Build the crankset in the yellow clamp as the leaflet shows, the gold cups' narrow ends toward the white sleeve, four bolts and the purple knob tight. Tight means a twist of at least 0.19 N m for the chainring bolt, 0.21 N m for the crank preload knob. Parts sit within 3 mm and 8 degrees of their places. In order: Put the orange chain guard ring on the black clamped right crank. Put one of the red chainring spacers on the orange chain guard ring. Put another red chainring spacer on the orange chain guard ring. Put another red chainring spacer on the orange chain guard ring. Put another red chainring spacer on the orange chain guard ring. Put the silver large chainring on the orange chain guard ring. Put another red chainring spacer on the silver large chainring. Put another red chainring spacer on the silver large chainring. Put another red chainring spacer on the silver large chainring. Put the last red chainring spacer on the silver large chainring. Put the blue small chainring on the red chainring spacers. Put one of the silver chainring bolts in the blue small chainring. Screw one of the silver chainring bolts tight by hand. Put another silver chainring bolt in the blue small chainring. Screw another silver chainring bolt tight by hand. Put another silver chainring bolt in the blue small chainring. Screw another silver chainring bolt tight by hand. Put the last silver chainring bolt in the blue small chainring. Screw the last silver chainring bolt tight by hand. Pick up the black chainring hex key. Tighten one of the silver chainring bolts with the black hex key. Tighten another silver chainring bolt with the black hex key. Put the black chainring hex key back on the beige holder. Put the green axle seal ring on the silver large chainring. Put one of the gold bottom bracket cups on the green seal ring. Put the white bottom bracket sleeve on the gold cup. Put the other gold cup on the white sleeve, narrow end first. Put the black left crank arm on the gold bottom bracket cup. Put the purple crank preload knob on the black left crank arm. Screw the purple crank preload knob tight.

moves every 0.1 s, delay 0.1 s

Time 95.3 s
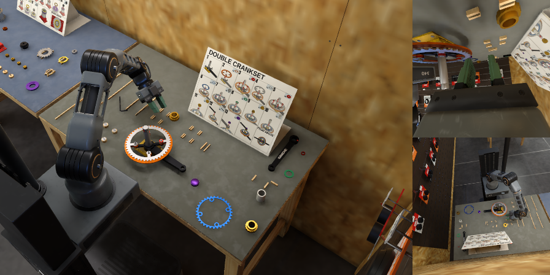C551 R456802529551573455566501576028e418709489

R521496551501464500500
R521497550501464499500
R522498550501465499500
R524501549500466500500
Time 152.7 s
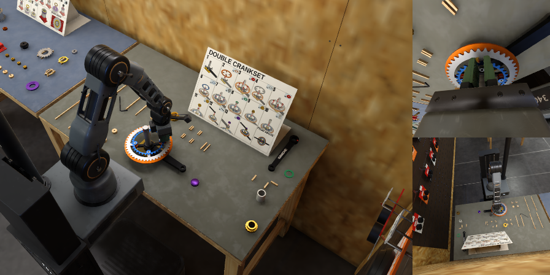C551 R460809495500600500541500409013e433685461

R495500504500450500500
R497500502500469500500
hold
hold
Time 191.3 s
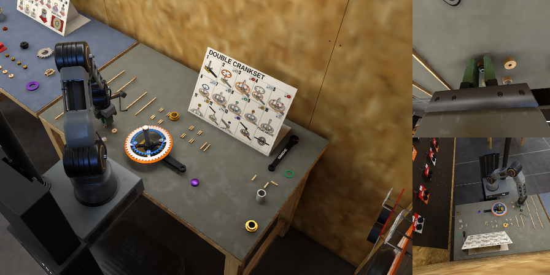C551 R396822527500600500579500439014e401698485

hold
hold
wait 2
R500500500500499500486
hold
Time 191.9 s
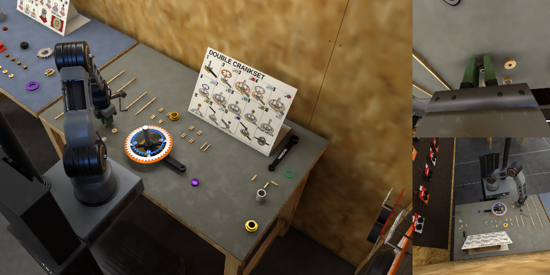C551 R396822527500600500579500439014e401698485

R500500500500500500500
hold
hold
hold
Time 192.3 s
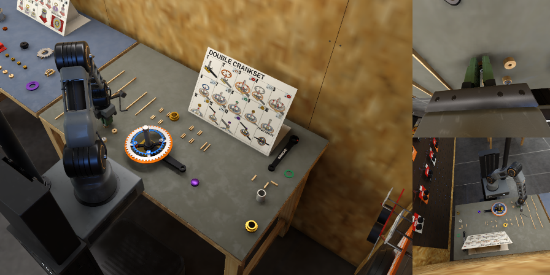C551 R396822527500600500580500439007e401697485

hold
hold
R500490500
R501478500500499500500
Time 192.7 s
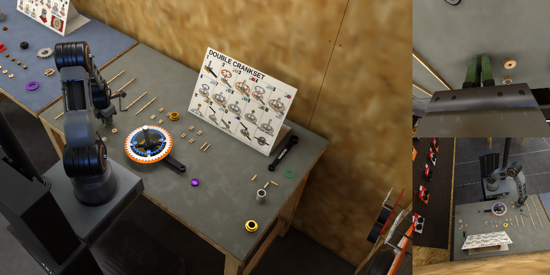C551 R396822527500600500580500439007e401697485

R506467497500493500500
R513465493500485500500
R523470489500474500500
R532480484499464499500
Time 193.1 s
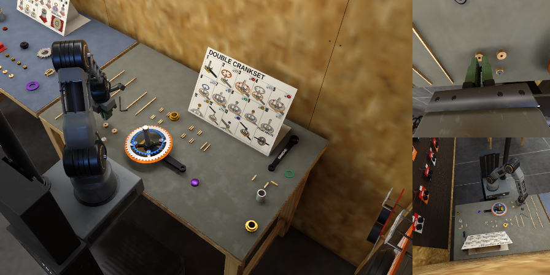C551 R398810526500600501586500448007e403690476

R537489482499458499500
R538495482500455500500
R538499482500455500500
R538501482500455499500
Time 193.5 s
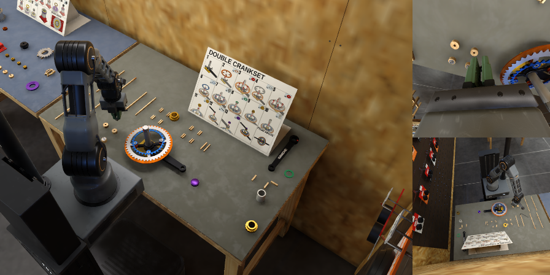C551 R413804519499600500600501503007e410684469

R538502482500455499500
R537502482500455499500
R534502484500459499500
R530502486500465499500
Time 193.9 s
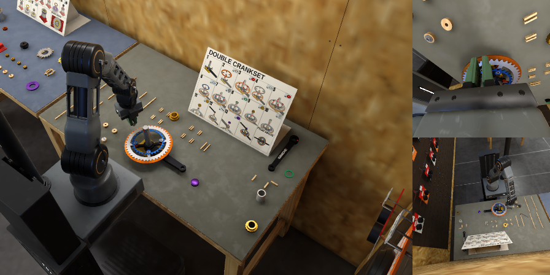C551 R429804511499600501577500563007e417683465

R522501490499474499500
R514500493499483499500
R507500497500491499500
hold
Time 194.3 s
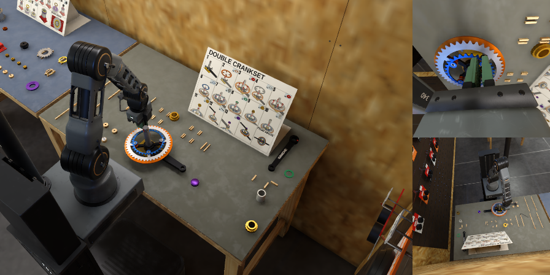C551 R438805507500600500547500588007e421683463

hold
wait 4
R500501500
R501504500
R502505499
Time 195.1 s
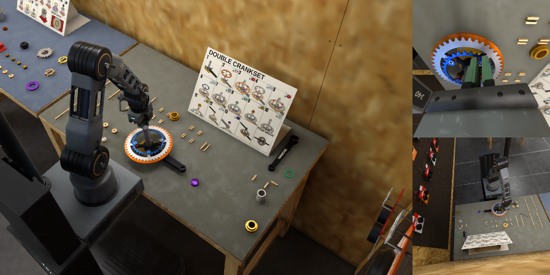C551 R439805507500600500545500590007e422683464

R502506499
R501505499
R500505500
R500504500
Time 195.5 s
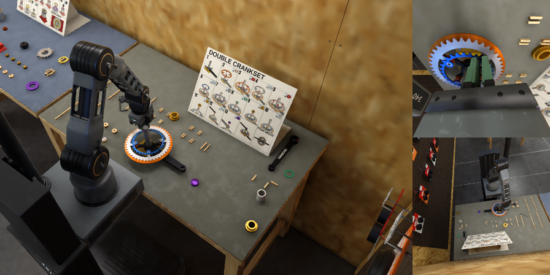C551 R439807506500600500545500590007e423684465

R500504500
R500504500
R500504500
R500503501500500501500
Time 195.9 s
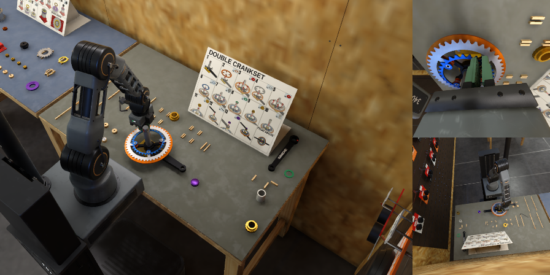C551 R439809506500600500545500589007e423685466

R500500500500500500500
hold
hold
hold
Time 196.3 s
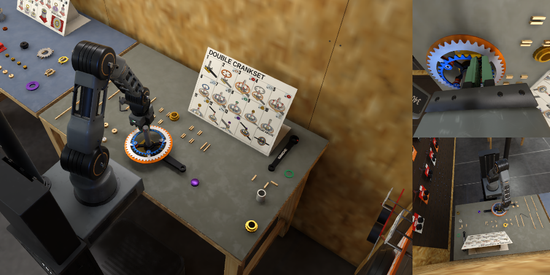C551 R439809506500600500545500589007e423685466

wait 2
R501500502500515501500
R502500503500532501500
R504500504501546500500
R505500504501554500500
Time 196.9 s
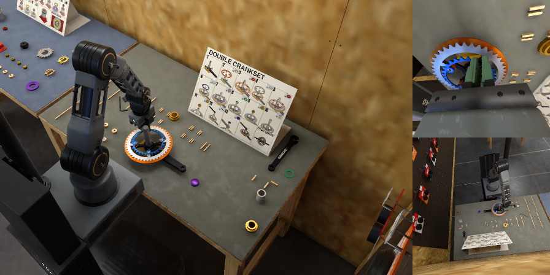C551 R440809507500600500563500578007e424685467

R506500503500558500500
R507500501500559500500
R507500500500560500500
R507500498500560500500
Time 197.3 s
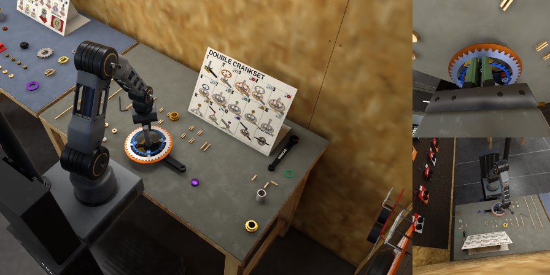C551 R443809508500600500600500496007e425686467

R506500497500557500500
R505500496500550500500
R503500497500531500500
hold
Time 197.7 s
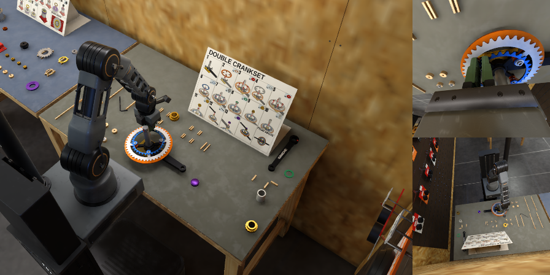C551 R445809507500600500574500432007e426686467

hold
hold
R500500500500500500510
R500500501500497500506
R499500502500485500500
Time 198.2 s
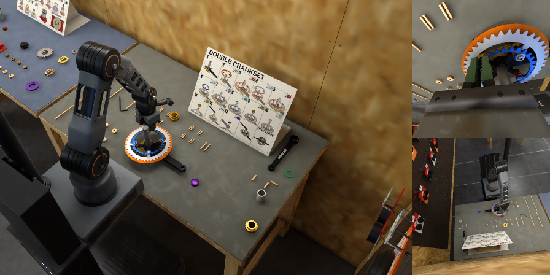C551 R445809507500600500567500426007e426686467

R497500503500470500500
R495500503500456500500
R494500502500446500500
R493499501500441500500
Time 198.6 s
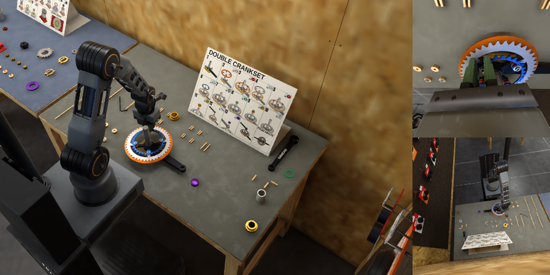C551 R444809508500600500594500466013e426686467

R492499500500440500500
R492500498500440500500
R493500497500440500500
R495500496500443500500
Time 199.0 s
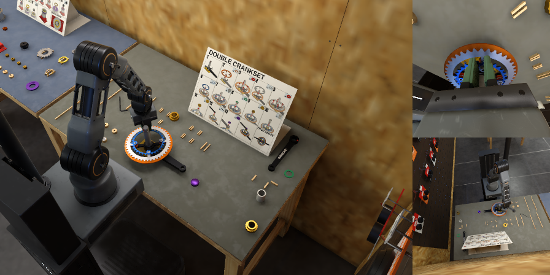C551 R440809507500600500581500559013e424685467

R496500496500450500500
R498500497500469500500
hold
hold
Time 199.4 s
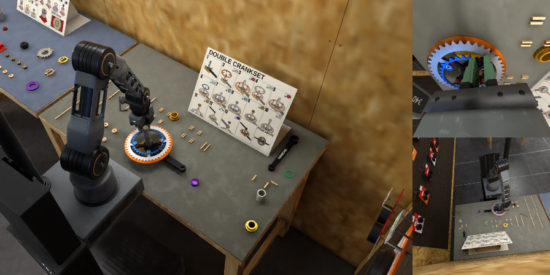C551 R439809506500600500544500590013e423685467

hold
R500500500500500500486
R500500500500503500500
R501500502500516500500
R503500503500530500500
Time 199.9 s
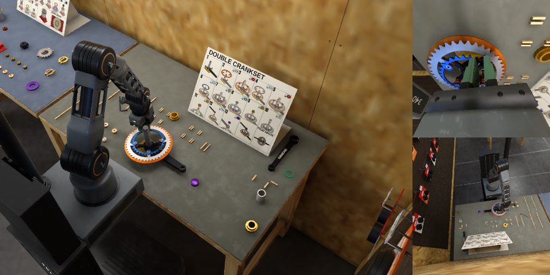C551 R439809506500600500548500588013e423685467

R504500504500544500500
R506500504500554500500
R507500503500559500500
R508500501500560500500
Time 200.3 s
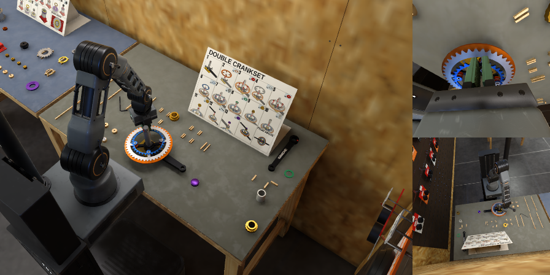C551 R442809508499600500596501528008e424686467

R508500499500560500500
R507500498500560500500
R506500496500557500500
R505500496500550500500
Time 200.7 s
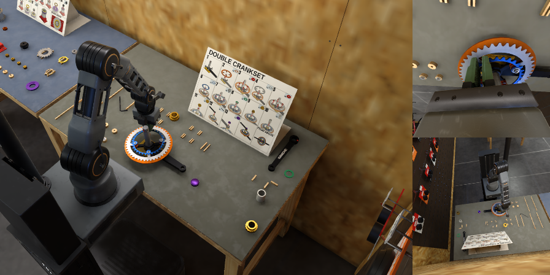C551 R445809508500600500584500446008e426686467

R503500497500531500500
hold
hold
hold
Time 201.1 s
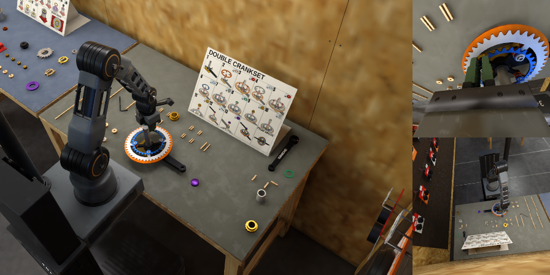C551 R445809507500600500566500425008e426686467

R500500500500500500510
R499500500500497500506
R498500501500484500500
R497500502500470500500
R495500503500456500500
R494500503500446500500
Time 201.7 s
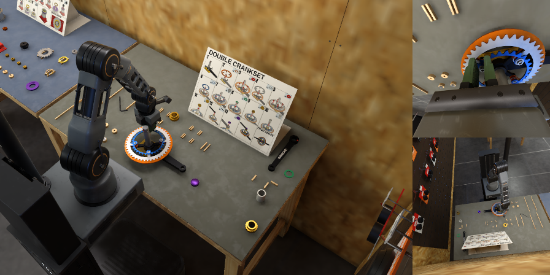C551 R445809507500600500581500441014e426686467

R492500501500441500500
R492500500500440500500
R493500498500440500500
R494500497500440499500
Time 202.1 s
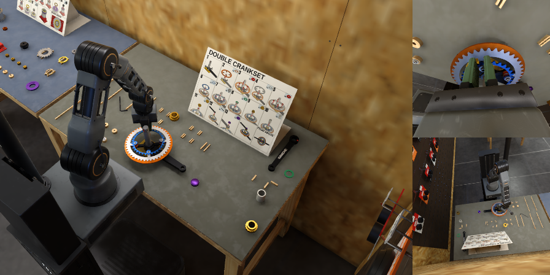C551 R441809508499600500595500530014e424686467

R494500496500443499500
R495500496500450500500
R498500497500469500500
hold
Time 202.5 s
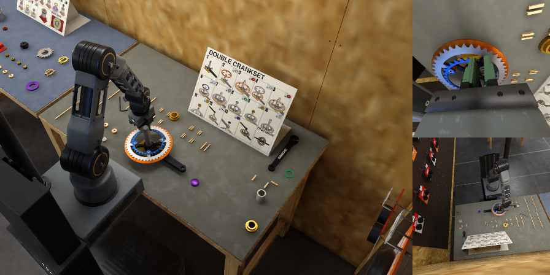C551 R439809506500600500548500588014e423685467

hold
hold
R500499500500500500486
R500499500500503500500
R501500502500516500500
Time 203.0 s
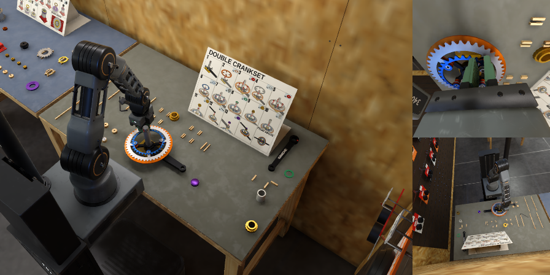C551 R439809506500600500545500589013e423685466

R502501503500530500500
R504501504500544500500
R506501504500554501500
R507501503500559501500
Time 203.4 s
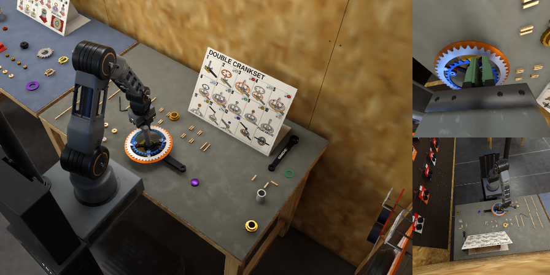C551 R440809507500600500575500566008e423685467

R508501501500561500500
R508501499500561500500
R507501498500560500500
R506501496500556500500
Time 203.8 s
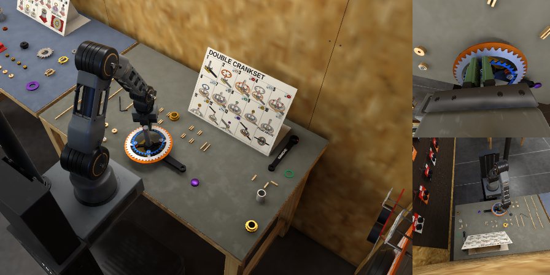C551 R444809508499600500597501474008e426686467

R505501496500550500500
R503501497500531500500
hold
hold
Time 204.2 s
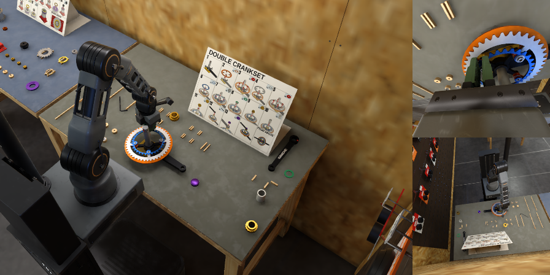C551 R445809507500600500567500426008e426686467

R500501500500500500500
hold
hold
R499501500500499500510
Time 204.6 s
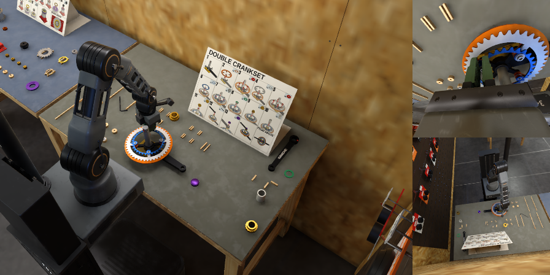C551 R445809507500600500566500425008e426686467

R499501500500496500506
R498501501500484500500
R496501502500469500500
R495500503500455500500
